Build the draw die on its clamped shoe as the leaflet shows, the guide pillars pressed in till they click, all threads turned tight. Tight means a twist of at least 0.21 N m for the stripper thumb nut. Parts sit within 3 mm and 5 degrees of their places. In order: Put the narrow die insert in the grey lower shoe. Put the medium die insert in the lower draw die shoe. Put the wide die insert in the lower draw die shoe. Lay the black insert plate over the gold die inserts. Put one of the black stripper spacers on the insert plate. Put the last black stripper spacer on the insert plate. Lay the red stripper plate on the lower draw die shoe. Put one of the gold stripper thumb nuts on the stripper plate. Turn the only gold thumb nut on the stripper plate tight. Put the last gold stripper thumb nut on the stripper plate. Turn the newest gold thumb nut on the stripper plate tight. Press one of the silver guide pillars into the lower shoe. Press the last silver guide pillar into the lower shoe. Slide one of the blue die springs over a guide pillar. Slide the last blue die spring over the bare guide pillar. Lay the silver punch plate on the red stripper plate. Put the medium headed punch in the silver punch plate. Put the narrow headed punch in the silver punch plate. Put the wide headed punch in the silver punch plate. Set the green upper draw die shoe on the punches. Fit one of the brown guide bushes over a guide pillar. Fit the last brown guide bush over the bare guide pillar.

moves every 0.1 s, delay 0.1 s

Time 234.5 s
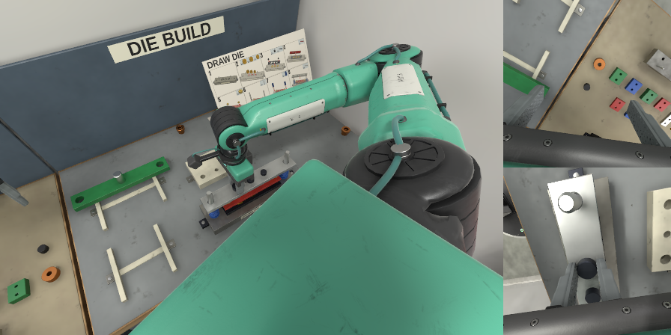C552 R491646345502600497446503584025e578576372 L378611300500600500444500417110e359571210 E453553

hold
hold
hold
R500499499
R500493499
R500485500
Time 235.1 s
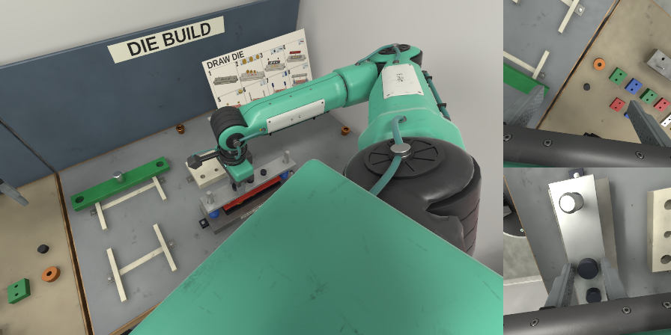C552 R491646345502600497446503584035e578576372 L378611301500600500444500417110e359571210 E453553

R497482501
R492485503500500500535
R479491509
R466496515e467506510
R456500518e458508511
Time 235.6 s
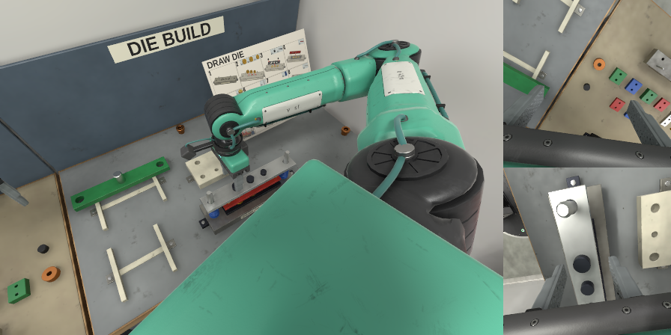C552 R485639348502600497446503584070e570576375 L378611301500600500444500417110e359571210 E453553

R451502518e453509510
R448504516501500501500
R447504514
R447504513
R447505512501500501500
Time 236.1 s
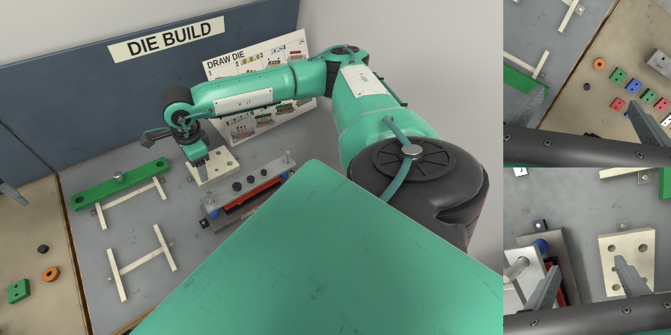C552 R458641357502600497446503584070e545581378 L378611300500600500444500417110e359571210 E453553

R446505510502500501500
R446506508
R446507506
R446507505501500501500
R446507503
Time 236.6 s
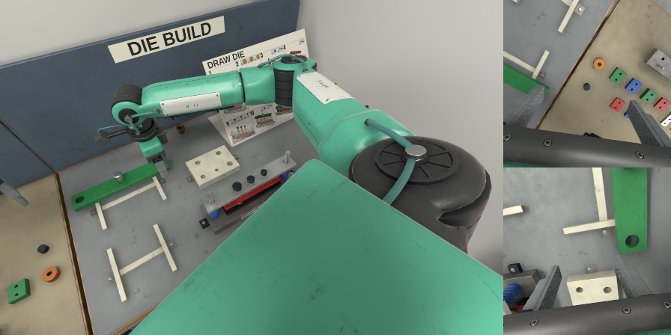C552 R430645362502600498446502584070e518585374 L378611300500600500444500417110e359571210 E453553

R446508501
R449510499501500501500
R454511498
R467510497501500502500
R481509497
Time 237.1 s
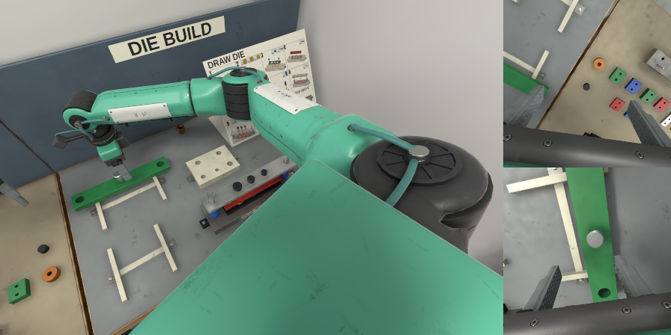C552 R403651362501600498446502584070e494586363 L379611300500600500444500417110e360571210 E453553

R493506499501500501500
hold
hold
R501499500
R501500500
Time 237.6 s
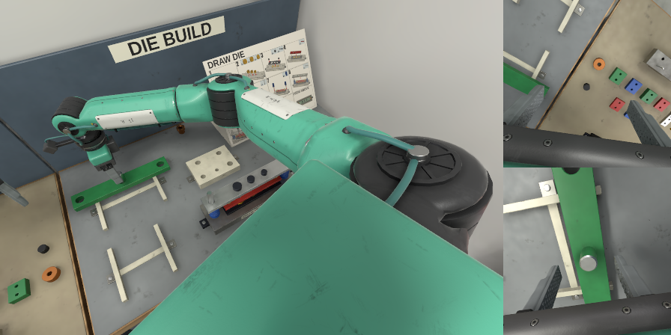C552 R399653362500600499446501584070e492587362 L379611300500600500444500417110e360571210 E453553

R501505500
R501511500
R501517500501500500500
R501520500
R501521499
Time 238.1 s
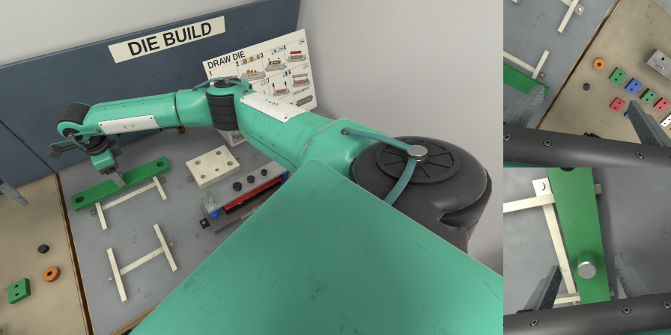C552 R399660362500600500446500584070e491590360 L379611300500600500444500417110e360571210 E453553

R501520499
R501516499
R502511499
R501505500500500501500
hold
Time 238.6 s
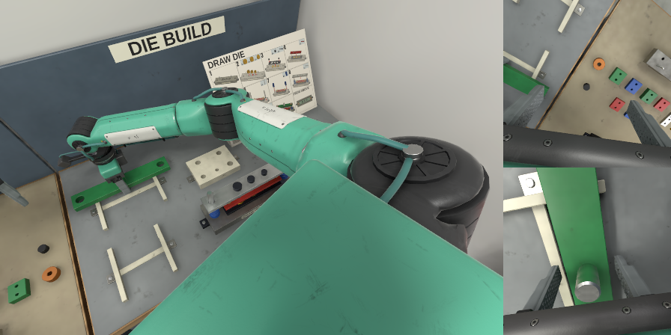C552 R399668362500600500446500584070e491593358 L379611300500600500444500417110e360571210 E453553

hold
R502499499500500500460
R502499499500500500460
R501499499500500500460
R501499499500500500490
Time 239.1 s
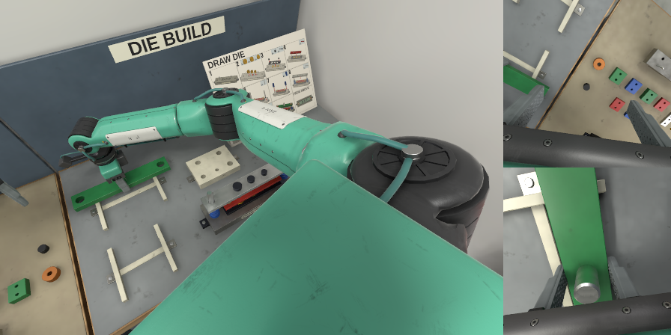C552 R399668362499600500446500584052e491593358 L379611300500600500444500417110e360571210 E453553

R501498500500500500490
R501493500500500500490
R502486500
R509478498
R519474497
R531468496
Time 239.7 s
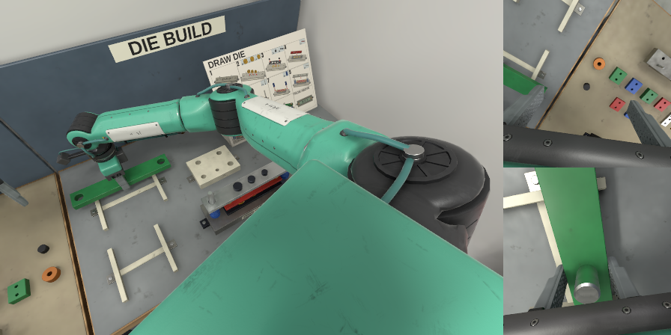C552 R403662361500600500446499584052e496591362 L379611300500600500444500417110e360571209 E453553

R540465496
R545466495
R547469494
R548471494
R549472494
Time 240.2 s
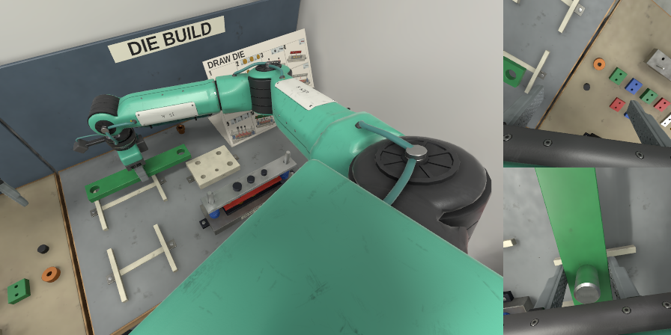C552 R426646359499600500446499584052e518585373 L379611300500600500444500417110e360571209 E453553

R550474494
R551475493
R551477493
R551479493
R552481493
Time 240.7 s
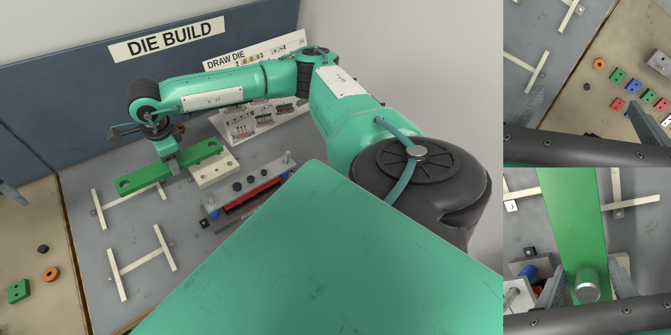C552 R452635356499600500446499584052e543579378 L378611300500600500444500417110e359571209 E453553

R553483493
R554485493
R554486493
R554489493
R554493493
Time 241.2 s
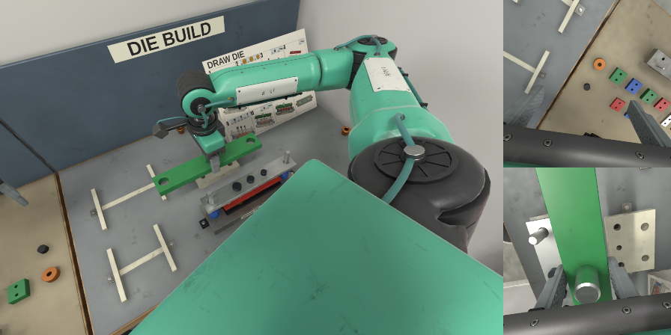C552 R480629353499600500446499584052e571573375 L378611300500600500444500417110e359571209 E453553

R551497493
R546500493
R534502495
R520504496
R508502497
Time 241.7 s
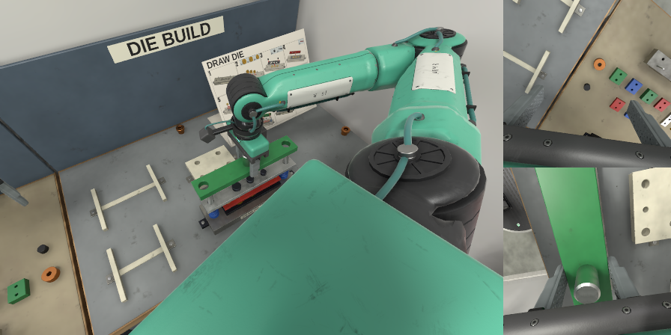C552 R500631351499600500446499584052e591566367 L378611300500600500444500417110e359571210 E453553

hold
hold
hold
R502498496
R503500494
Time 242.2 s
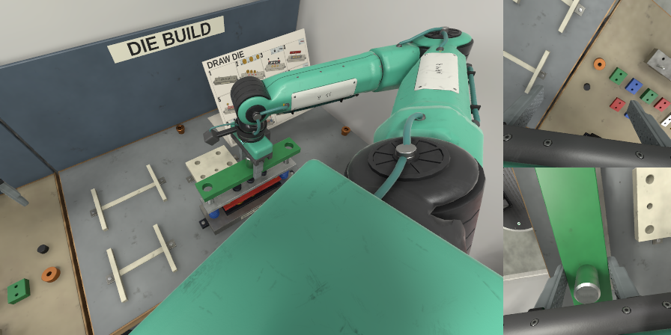C552 R501632350499600500446499584052e592566366 L378611300500600500444500417110e359571210 E453553

R503502494
R501504496499500501500
R500505497
R500505498500500500500
R501507497
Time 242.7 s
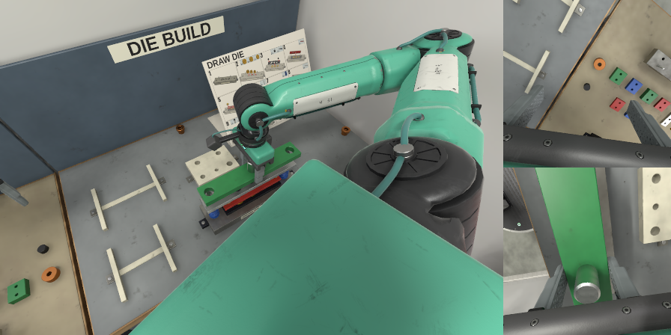C552 R502636350498600500446499584052e593567366 L378611300500600500444500417110e359571210 E453553

R501510497
R502512496
R502511495
R502510495
R502510496
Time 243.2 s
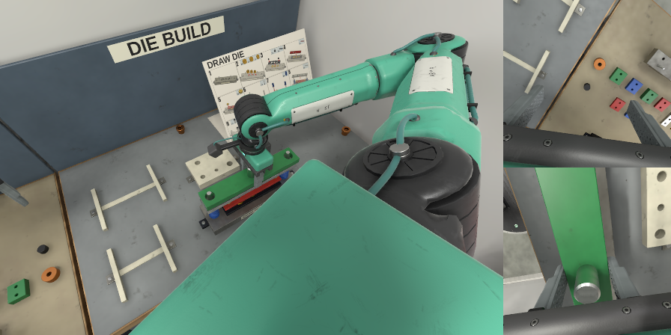C552 R502643350498600500446499584052e592569366 L378611300500600500444500417110e359571209 E453553

R502508496
R502509496
hold
R503509495
hold
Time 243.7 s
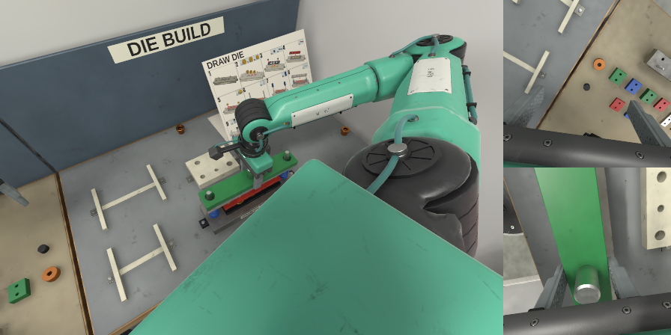C552 R501644351497600502446497584052e592569367 L378611301500600500444500417110e359571210 E453553

hold
R503497495
R503486495
R502480495
R502478495
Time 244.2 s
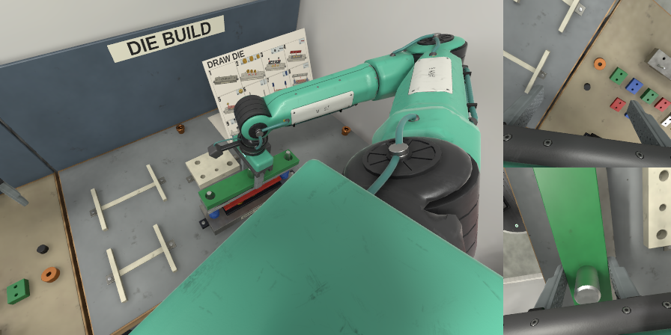C553 R502640349499600500446499584052e592568365 L378611300500600500444500417110e359571209 E453553

R502480496
R502481496
R501483497
R501485497
R500489498e497496502
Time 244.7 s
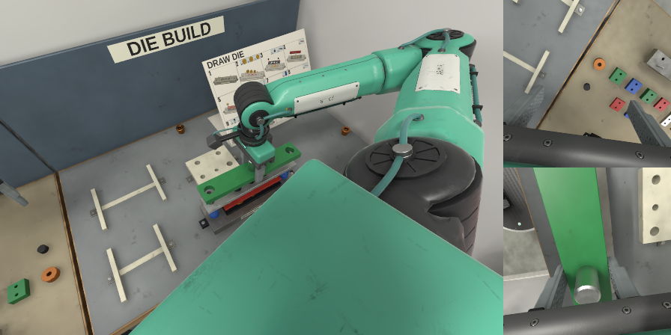C552 R502633349499600500446500584052e593566366 L378611300500600500444500417110e359571210 E453553

hold
hold
hold
hold
R501498497501500499500
R502499495502500498500
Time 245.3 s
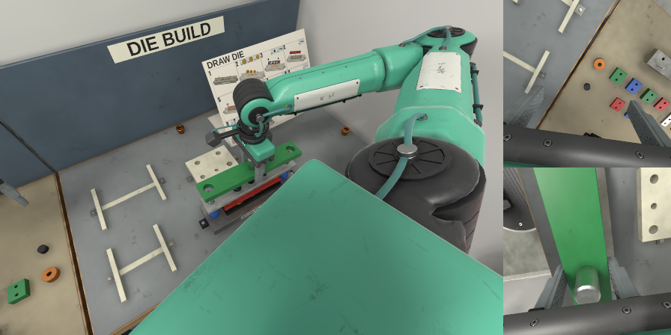C552 R502632349499600500446500584052e593565366 L378611300500600500444500417110e359571210 E453553

R502499494502500498500
R502499495502500498500
R502500497
R501502497
R500502498
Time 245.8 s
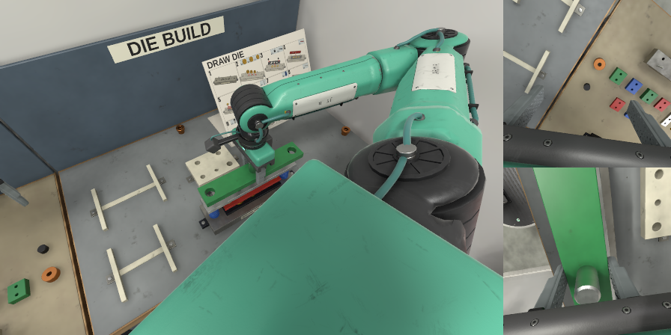C552 R503634348502600503446499584052e591567367 L378611300500600500444500417110e359571210 E453553

R500502498
R500502499500500500500
R500504498
R500506498
R500508498
